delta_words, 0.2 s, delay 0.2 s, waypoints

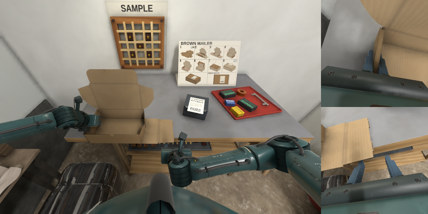R 59 514 302, 1 64 77, 100 0 -1, 54. L -315 472 408, 0 80 60, 100 0 -1, 9. Base. Head 0 42. Camera 1350, 0 67 74, 100 0 0

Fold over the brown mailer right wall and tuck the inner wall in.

R right 3 up 23 away 9 tipnear 3 ccw 4 tipleft 4 L right 0 tipaway 0 close 9 B500500500 E503500
